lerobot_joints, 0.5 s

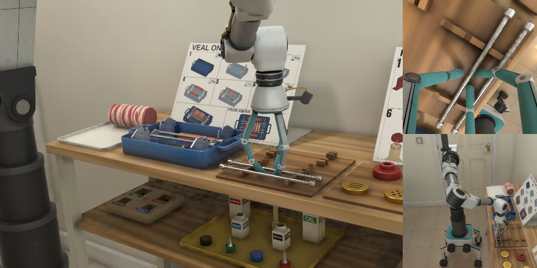R joints 81 79 -115 120 69 -62 -137, 403 -422 825, 0 0 -100, -100 -7 0, 27, tips 0 -20 199, 17 10 199, -17 10 199. Torso joints 438. Base. Camera -532 -1059 1251, 71 65 -28, 66 -75 -6
{"j1.pos": 80.9, "j2.pos": 79.1, "j3.pos": -115.3, "j4.pos": 120.0, "j5.pos": 69.0, "j6.pos": -61.8, "j7.pos": -137.4, "grip.pos": 15, "thumb_x.pos": 0.0, "thumb_y.pos": -20.2, "thumb_z.pos": 199.3, "index_x.pos": 16.7, "index_y.pos": 10.2, "index_z.pos": 198.9, "middle_x.pos": -16.8, "middle_y.pos": 9.8, "middle_z.pos": 199.0, "t1.pos": 438.3, "forward.pos": 0.0, "left.pos": 0.0, "turn_left.pos": 0.0}

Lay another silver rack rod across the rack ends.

{"j1.pos": 80.9, "j2.pos": 79.1, "j3.pos": -115.3, "j4.pos": 120.0, "j5.pos": 69.1, "j6.pos": -61.7, "j7.pos": -137.5, "grip.pos": 4, "thumb_x.pos": 0.0, "thumb_y.pos": -10.1, "thumb_z.pos": 197.3, "index_x.pos": 6.9, "index_y.pos": 3.5, "index_z.pos": 196.8, "middle_x.pos": -6.9, "middle_y.pos": 4.0, "middle_z.pos": 197.0, "t1.pos": 438.3, "forward.pos": 0.0, "left.pos": 0.1, "turn_left.pos": 0.0}
